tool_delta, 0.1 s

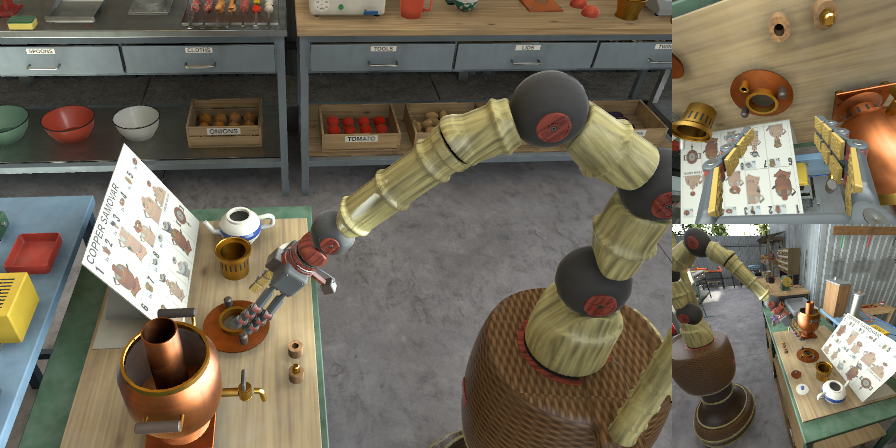R -151 916 807, -60 80 7, -12 -1 -99, 92. Camera 1072, 2 65 76, 100 -3 0

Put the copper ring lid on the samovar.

R497478521505516508500
